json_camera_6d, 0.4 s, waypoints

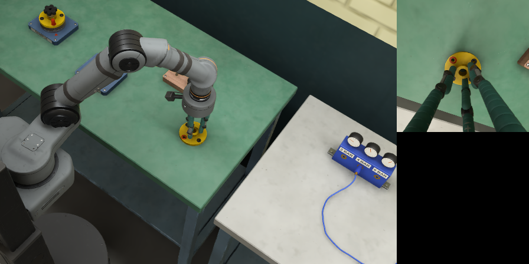R -16 -8 1650, -10 54 83, -55 -73 41, 34. Base. Camera 1401, 9 -55 -83
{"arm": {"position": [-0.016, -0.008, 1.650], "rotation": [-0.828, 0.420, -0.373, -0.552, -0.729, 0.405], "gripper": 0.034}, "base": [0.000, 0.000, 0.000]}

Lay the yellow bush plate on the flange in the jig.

{"arm": {"position": [-0.125, -0.111, 1.640], "rotation": [-0.491, 0.698, -0.521, -0.865, -0.461, 0.197], "gripper": 0.000}, "base": [0.000, 0.000, 0.000]}
